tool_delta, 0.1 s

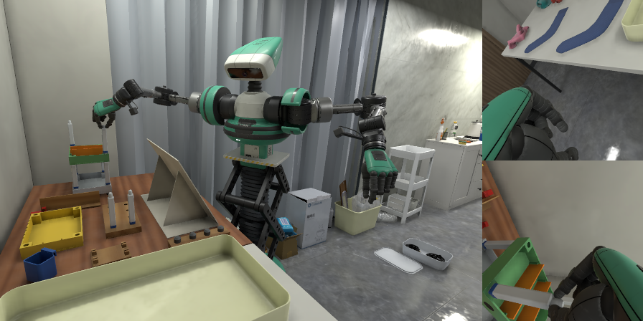R -587 161 1131, -38 77 51, -81 -1 -58, 2, tips 15 32 125, 17 56 127, 6 43 74, -10 40 66, -21 39 59. L 378 273 704, -1 100 0, 9 0 100, 11, tips 15 -28 124, 16 -65 125, 6 -43 74, -10 -41 66, -21 -39 60. Base. Camera 479, 1 25 97, 100 -4 0

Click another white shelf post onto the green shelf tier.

R500500500500500500498t501508497i501490496m500500499r500500498l500500499 L500500500500500500501i500500500m500500500r500500500l500500500
